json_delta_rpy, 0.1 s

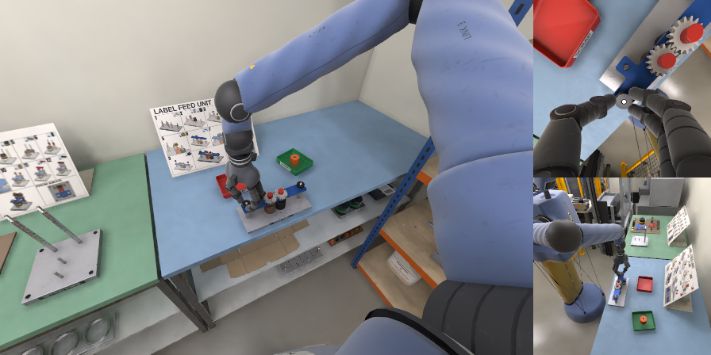R 602 -109 107, 0 0 -100, -72 -69 0, 19, tips 0 -21 176, 15 20 178, -15 21 178. Base. Camera 135 -31 673, 68 -23 -70, -32 -95 0

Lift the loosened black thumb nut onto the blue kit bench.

{"arm": {"position": {"x": -0.6, "y": -0.2, "z": 0.1}, "rotation": {"roll": -0.2, "pitch": 0.0, "yaw": 10.3}, "grip": 0.03}}
